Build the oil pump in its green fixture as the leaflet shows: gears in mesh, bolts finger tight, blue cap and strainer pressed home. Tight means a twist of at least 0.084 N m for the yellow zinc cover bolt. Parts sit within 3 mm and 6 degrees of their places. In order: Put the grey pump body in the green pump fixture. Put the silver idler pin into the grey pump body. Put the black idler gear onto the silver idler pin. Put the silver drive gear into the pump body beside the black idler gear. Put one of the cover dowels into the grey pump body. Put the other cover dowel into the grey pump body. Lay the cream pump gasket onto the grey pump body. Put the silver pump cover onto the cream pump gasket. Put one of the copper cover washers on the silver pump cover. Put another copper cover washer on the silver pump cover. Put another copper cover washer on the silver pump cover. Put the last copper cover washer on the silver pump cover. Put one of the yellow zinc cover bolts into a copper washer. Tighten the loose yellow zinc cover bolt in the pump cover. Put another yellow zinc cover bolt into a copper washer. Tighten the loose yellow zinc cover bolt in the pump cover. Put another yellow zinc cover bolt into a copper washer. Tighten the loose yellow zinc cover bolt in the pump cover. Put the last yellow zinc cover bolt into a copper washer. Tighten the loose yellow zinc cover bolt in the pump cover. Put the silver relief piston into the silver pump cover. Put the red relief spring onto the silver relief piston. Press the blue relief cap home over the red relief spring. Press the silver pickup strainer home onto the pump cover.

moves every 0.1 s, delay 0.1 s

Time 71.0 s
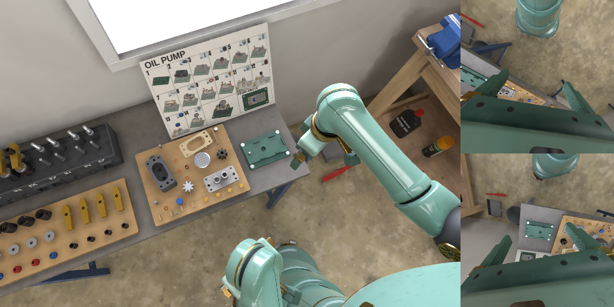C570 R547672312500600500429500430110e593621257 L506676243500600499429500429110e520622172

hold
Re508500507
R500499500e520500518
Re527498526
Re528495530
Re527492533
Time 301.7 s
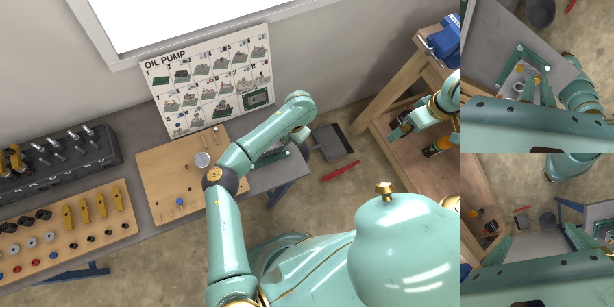C570 R622685332500600500408500462110e684640296 L542721341500600499571500430012e491668290

L501500499500501500500
L501500499500505500500
L501500499500509499500
L501500499500507499500
hold
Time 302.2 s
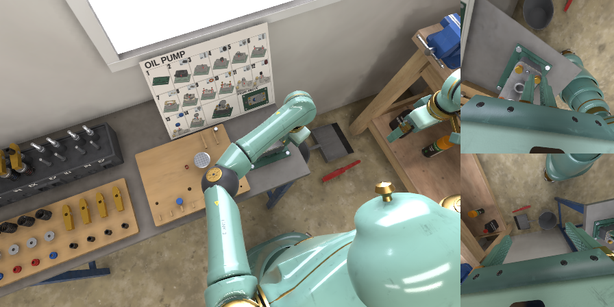C570 R622685332500600500408500462110e684640296 L542721341500600499566499425012e491668290

hold
L501500499500501500500
L501500499500501500514
L501500499500501500507
hold
L499499500
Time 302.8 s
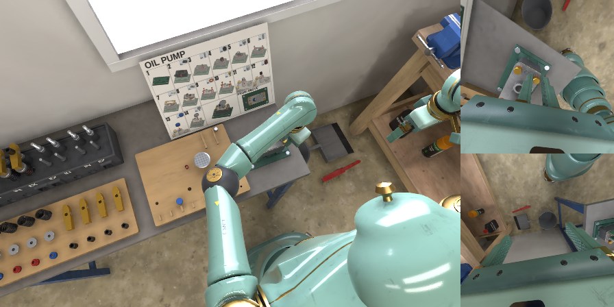C570 R622685332500600500408500462110e684640296 L542721340500600499565499424019e491669290

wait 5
L500500500
hold
hold
hold
L500492500
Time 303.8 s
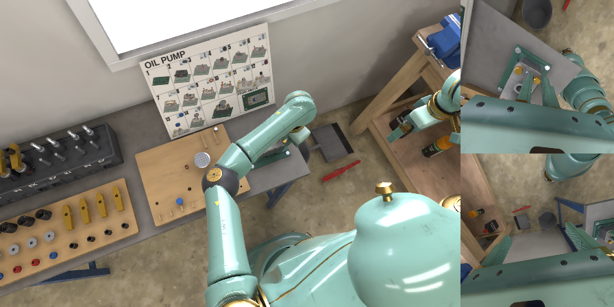C570 R622685332500600500408500462110e684640296 L542721341500600499565499424019e491668290

L498484498500498500500
L486478490500486500500
L473476481500472500500
L463481475500462500500
L458488471499456500505
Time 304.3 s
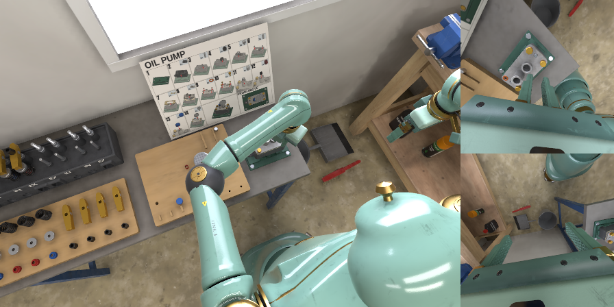C570 R622685332500600500408500462110e684640296 L534711335500600500583500444019e482663290

L457495469499454500500
L457498469499453500497
L456500468499453500500
L456502469499453500500
L457505469499454500500
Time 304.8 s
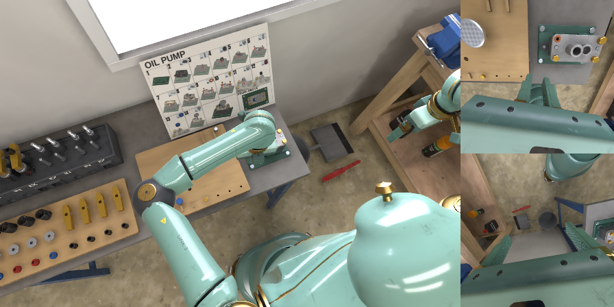C570 R622685332500600500408500462110e684640296 L511710319501600501596499526021e455655278

L456507469499454500500
L456510469499454500500
L457514470499454500500
L458519471499455500500
L461524472499459500500
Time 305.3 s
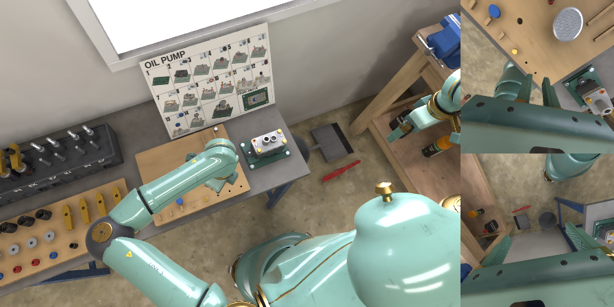C570 R622685332500600500408500462110e684640296 L488715303501600501543499590021e436652257

L469528477499467500500
L478528484499477500500
L489522492500488501500
L496515497500495501500
L499507498
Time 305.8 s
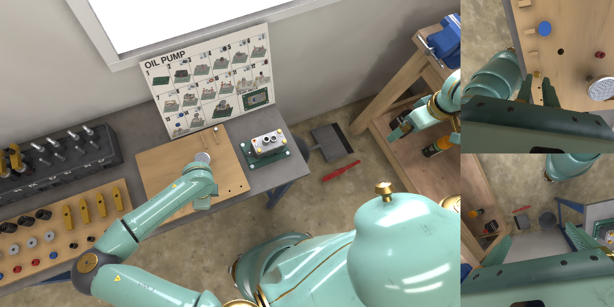C570 R622685332500600500408500462110e684640296 L476729294500600500498500600021e429656242

hold
hold
hold
L501505500
L501511500500501500500
L501511500
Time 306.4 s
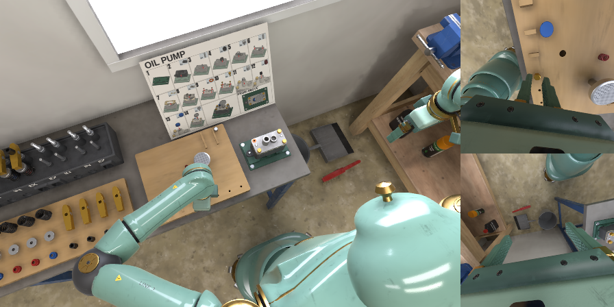C570 R622685332500600500408500462110e684640296 L476731293500600500498500600021e429658242

L500508500
L500504500
hold
hold
L500500499500500500486
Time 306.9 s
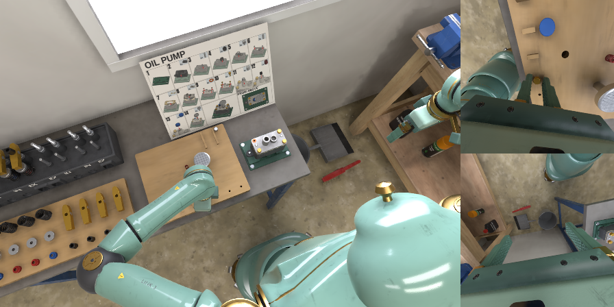C570 R622685332500600500408500462110e684640296 L476734294500600500499500600021e430660242

hold
hold
L500499500
L500499500500500500495
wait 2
L500493500
L501483500
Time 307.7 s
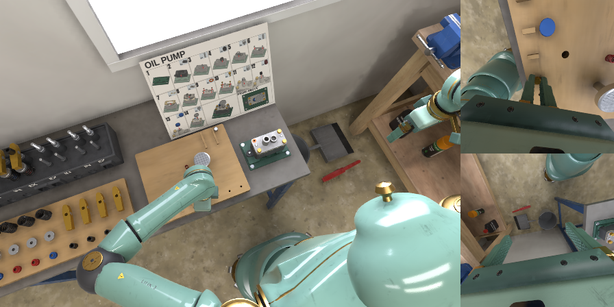C570 R622685332500600500408500462110e684640296 L476734294500600500499500600012e430660242

L501469501500499500500
L503460504500495500500
L512462514500480500500
L522470525500466500500
L527479531499458500500
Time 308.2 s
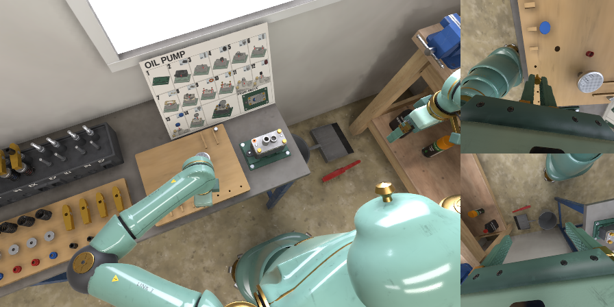C570 R622685332500600500408500462110e684640296 L478719296500600500486500599012e429651245

L528487532500456500500
L528493531501456500500
L528495531501455500500
L528497531501455499500
L528498533501455499500
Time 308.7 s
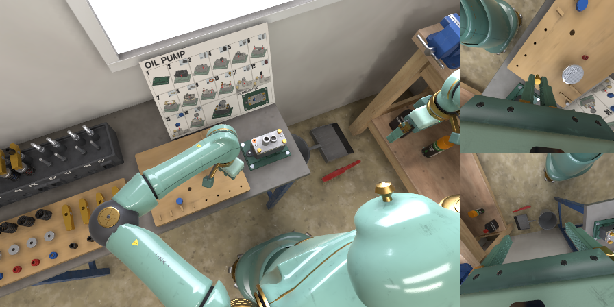C570 R622685332500600500408500462110e684640296 L493712313500600499418500558012e441643266

L527499532501456500500
L527500531501456500500
L528501531501455500500
L527501531501456500500
L524503527501462500500
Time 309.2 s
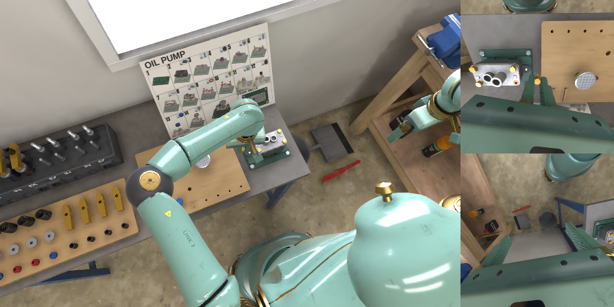C570 R622685332500600500408500462110e684640296 L508712331500600499403500477012e459638282

L520505522501468499500
L512507514501480499500
L505508507501490500500
L502505502
hold
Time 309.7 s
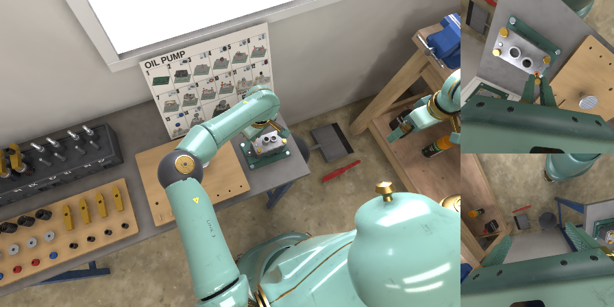C570 R622685332500600500408500462110e684640296 L517715341500600500425500434012e472639289

L500500499500500500500
hold
hold
L499501500
L498502499
L499503499
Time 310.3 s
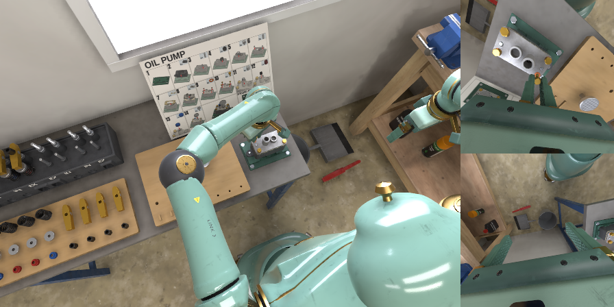C570 R622685332500600500408500462110e684640296 L517716342500600500425500434012e472640289

L500504499
L501505500
L500504500
L500506500
L500508500500500499500
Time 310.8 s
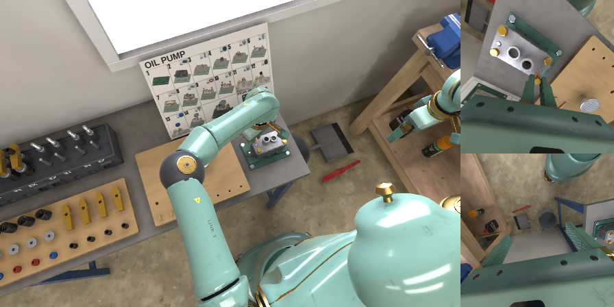C570 R622685332500600500408500462110e684640296 L517717341500600500425500433012e472641289

L500508499
L500504499
L500502499
hold
hold
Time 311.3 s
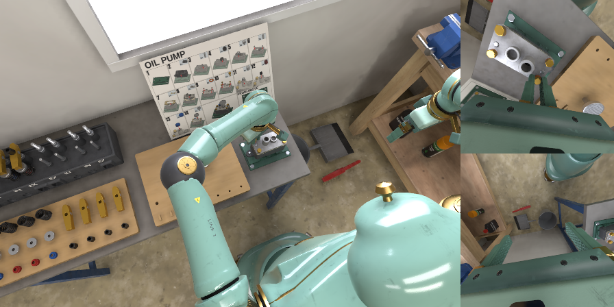C570 R622685332500600500408500462110e684640296 L517720342501600500425501433012e472643289

L500500500500523500500
L500500500500545501500
L500500500500553500500
L500500500500554500500
L500500500500554500500
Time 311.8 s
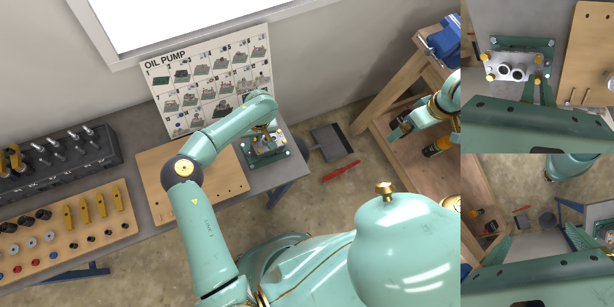C570 R622685332500600500408500462110e684640296 L517720342501600500400501490012e471646288

L499500500500553500500e499509499
L499500500500553500500
L499500500500554500500
L499500500500554500500
L500500501500554500500
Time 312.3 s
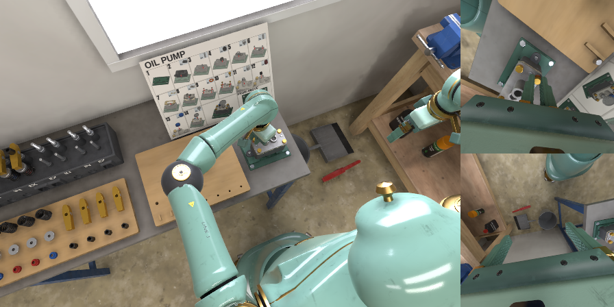C570 R622685332500600500408500462110e684640296 L517720342501600500439501579012e470653287

L500500501500554500500
L500500501501553500500
L500500500501554500500
L500500501500554500500
L500500501500554500500
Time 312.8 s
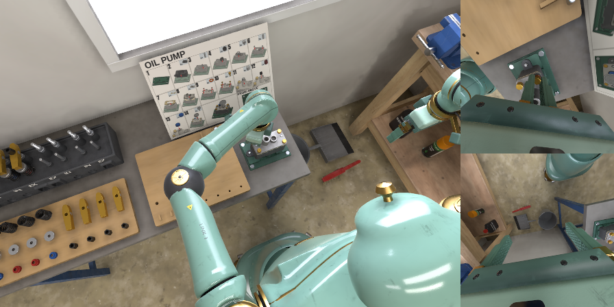C570 R622685332500600500408500462110e684640296 L517720341500600499535500594012e470659286

L500500501501554499500
L500500501501554499500
L500500501500554500500
L500500501500554500500
L500500500501554500500
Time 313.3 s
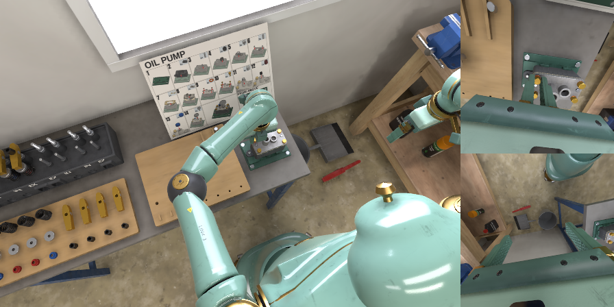C570 R622685332500600500408500462110e684640296 L516721341500600499599500511012e472665285

L500500500501555500500
L500500500500554500500
L500500500500554500500
L500500500500550499500
L500500500500532499500
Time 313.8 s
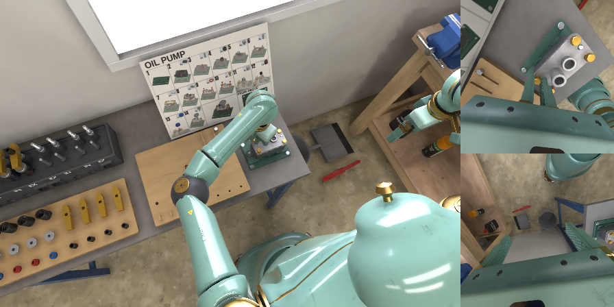C570 R622685332500600500408500462110e684640296 L516721341500600500570500428012e472669284

hold
L500500500500502500500
hold
hold
L500500500500492500514
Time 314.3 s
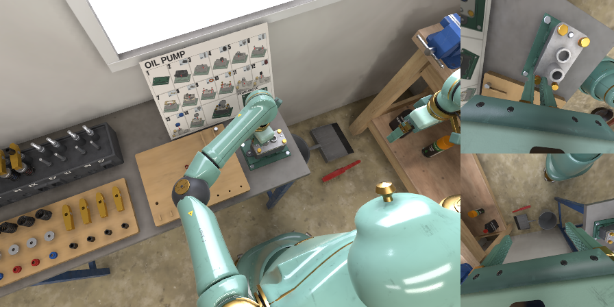C570 R622685332500600500408500462110e684640296 L516721341500600500555499416012e473670284

L501500500500481500507
L501500500500466500500
L500499500500453500500
L500498500500447500500
L500499499500445500500
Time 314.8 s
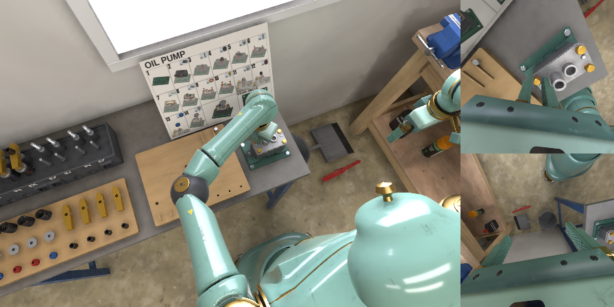C570 R622685332500600500408500462110e684640296 L517721342500600499592499460019e472668285

L500499500500445500500
L500499500500446500500e497487503
L499499500500446500500
L500499499500446500500
L500499499500445500500
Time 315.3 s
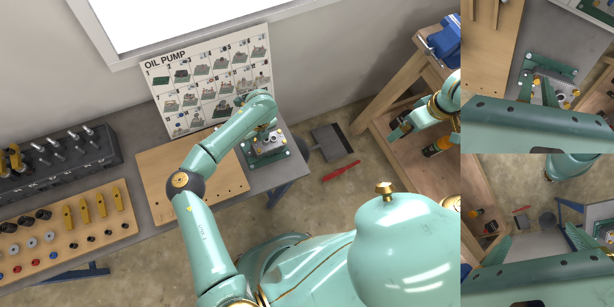C570 R622685332500600500408500462110e684640296 L516720342501600500582500558019e471662286

L500499500500445500500
L500499500500445500500
L500499500500445500500
L500499499500445500500
L500499499500446500500
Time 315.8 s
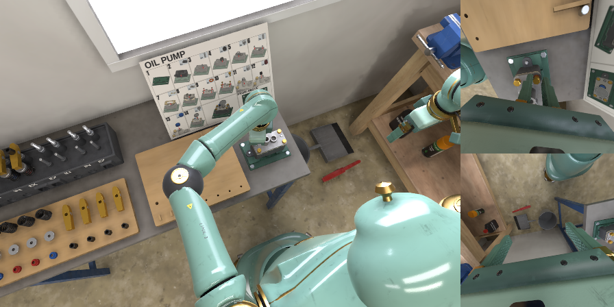C570 R622685332500600500408500462110e684640296 L516720342501600500493500600019e470657287

L500499499500445500500
L500499500500445500500
L500499500500445499500
L500499499500445499500
L499499499500446500500e502485502
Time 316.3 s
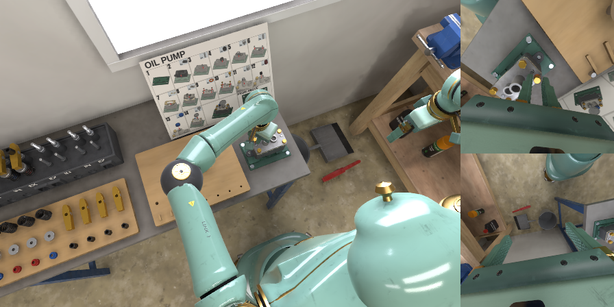C570 R622685332500600500408500462110e684640296 L517720342501600500411500545019e470651288

L500499499500445500500
L500499500500445500500
L500499499500446500500
L500500499500445500500
L500500499500447499500
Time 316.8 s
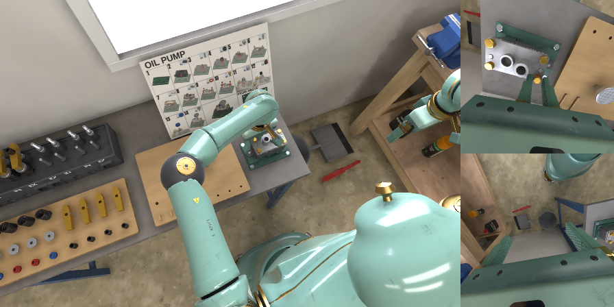C570 R622685332500600500408500462110e684640296 L517720342500600500415500447019e472644289

L500499500500459499500
L500499500500475500488
L500499500500491500500
L500499499500505500500
L500500499500517500500
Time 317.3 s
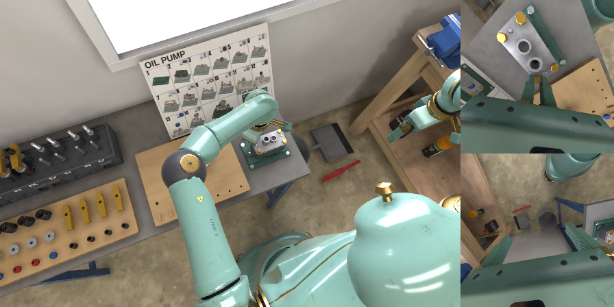C570 R622685332500600500408500462110e684640296 L517720342501600500452500412012e473640289

L500500499500528500500e499504500
L500500499500540500500
L500500499500550500500
L500500499500554500500
L500500499500554500500
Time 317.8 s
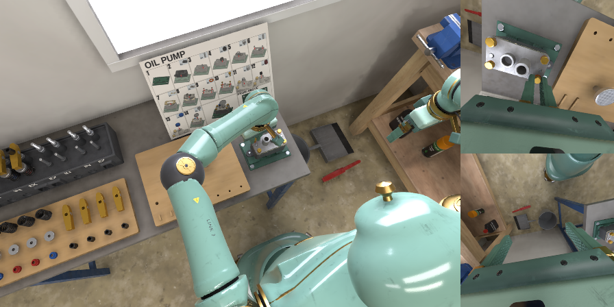C570 R622685332500600500408500462110e684640296 L517720342501600500407501463012e472644289

L500500499500555500500
L500500499500555500500
L499500500500555500500
L499500500500555500500
L499500500500555500500
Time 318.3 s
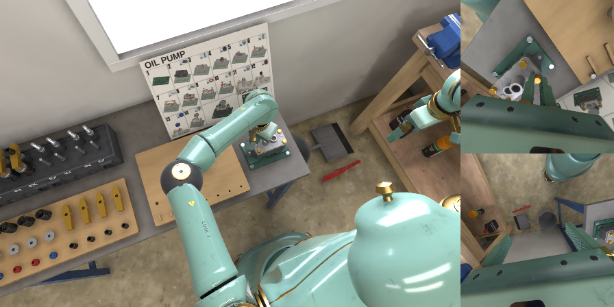C570 R622685332500600500408500462110e684640296 L517720342501600500421501561012e470651288

L499500500500555501500
L499500500500555501500
L499500500500555500500
L499500500500554500500
L499500501500554500500e500506498
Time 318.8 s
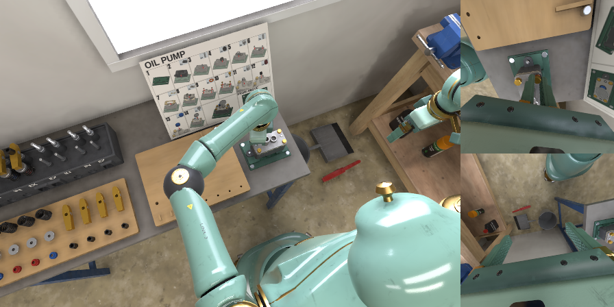C570 R622685332500600500408500462110e684640296 L517720341501600499511501599012e470658287

L499500501501555500500
L499500501501556500500
L499500501501555500500
L500500501501554500500
L500500501500555500500
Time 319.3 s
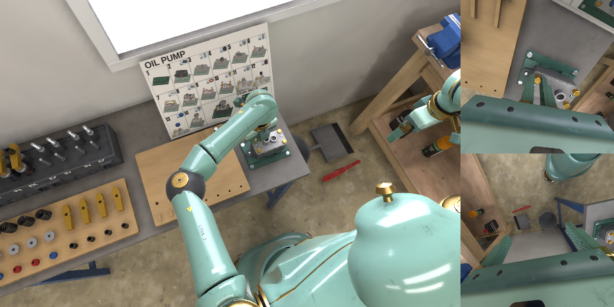C570 R622685332500600500408500462110e684640296 L517720341501600499591500542012e471662286

L500500501500555500500
L500500501501554500500
L500500501501555499500
L500500501500555499500
L501500501500550500500
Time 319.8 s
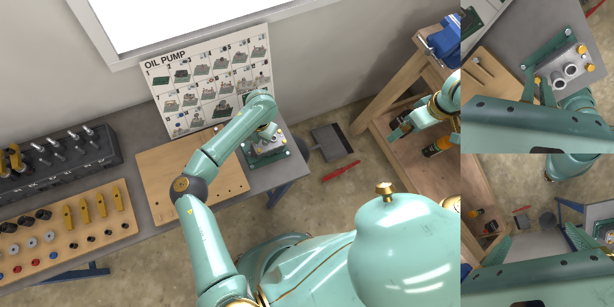C570 R622685332500600500408500462110e684640296 L516720341500600499583499444012e472668285

L501500500501532500500
L501500500501512500500
hold
hold
L501500500500492500514
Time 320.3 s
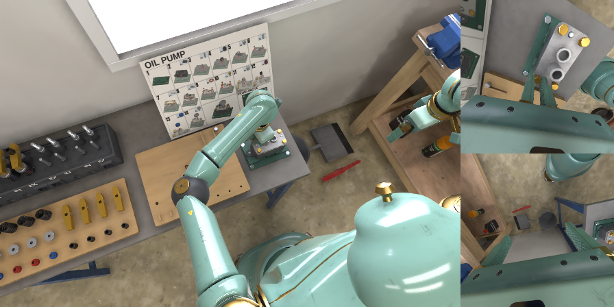C570 R622685332500600500408500462110e684640296 L516720341500600500555500416012e473670284

L501499500500482500507
L501499500500466500500
L500499500500453500500
L500500500500446500500
L500499500501445500500
